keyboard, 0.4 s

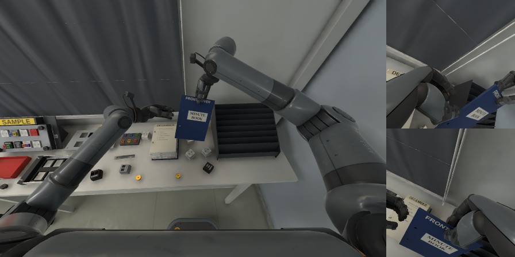R 24 370 473, -26 88 -39, -4 39 92, 0, tips 16 38 123, 24 51 124, 6 53 124, -13 56 120. L -105 419 439, 97 25 -1, 10 -44 -89, 19, tips 17 -29 124, 25 -64 125, 6 -64 125, -14 -65 121. Base. Head 0 50. Camera 721, 0 77 64, 100 0 0

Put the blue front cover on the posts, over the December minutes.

R> thumb 1 0 0 middle 0 1 1 L> d11 f2 s5 i1 q4 j1
